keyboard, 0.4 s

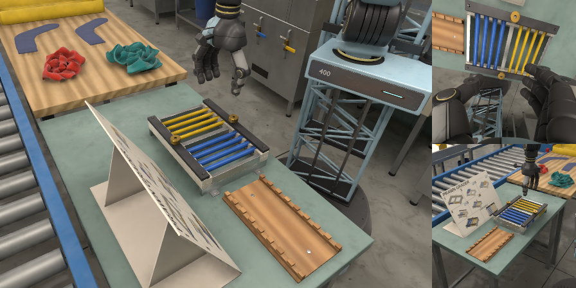R 39 420 793, -1 100 0, -70 0 71, 80, tips 0 -53 176, 30 50 178, 0 50 178, -30 50 178. Base. Camera 1415, 3 63 77, 100 -5 0

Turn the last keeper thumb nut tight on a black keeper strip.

> d25 r14 w17 q5
